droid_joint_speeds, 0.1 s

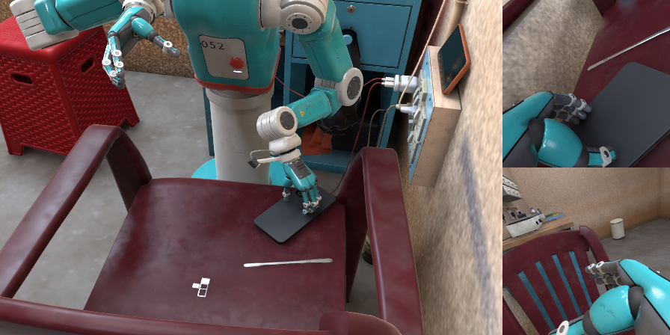R joints 113 30 -65 122 -143 90 -33, 445 7 825, 57 74 -36, 78 -62 -3, 63, tips 10 -8 81, 14 69 82, 3 70 83, -8 70 80, -19 69 68. L joints -5 24 -21 130 -29 -89 87, 284 186 444, 15 -2 -99, -56 -83 -7, 41, tips 10 -6 82, 14 -57 83, 3 -56 82, -8 -58 80, -18 -58 72. Torso joints 18. Camera 904 251 1110, -72 -18 -68, -23 97 -1

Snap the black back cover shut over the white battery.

[0.00, 0.00, 0.00, -0.01, 0.00, -0.01, -0.01, 0.00, 0.000, 0.000, 0.000, 0.000, 0.000, 0.000, 0.000, 0.000, 0.000, 0.000, 0.000, 0.000, 0.000, 0.000, 0.000, 0.02, 0.05, -0.06, -0.12, 0.01, 0.07, 0.12, 0.32, 0.000, 0.000, 0.000, 0.000, 0.000, 0.000, 0.000, 0.000, 0.000, 0.000, 0.000, 0.000, 0.000, 0.000, 0.000, -0.001]
